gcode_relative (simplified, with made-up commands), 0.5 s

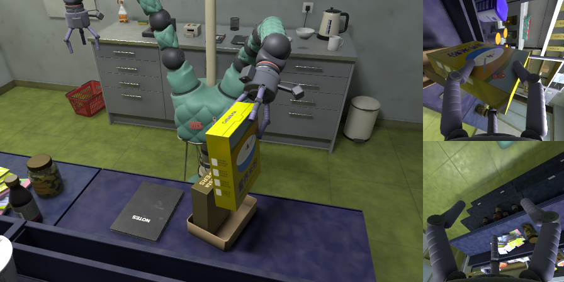R 375 -436 322, 0 0 -100, 0 100 0, 102. L 870 253 342, 85 -21 -49, 53 25 81, 77. Camera 1507 288 743, -80 -15 -57, -18 98 -1

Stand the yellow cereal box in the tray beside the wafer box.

T1 G91 G1 X0.0 Y0.5 Z0.2
T2 G91 G1 X-14.7 Y8.3 Z-77.0 A-4.1 B1.8 C-3.1 S72.4
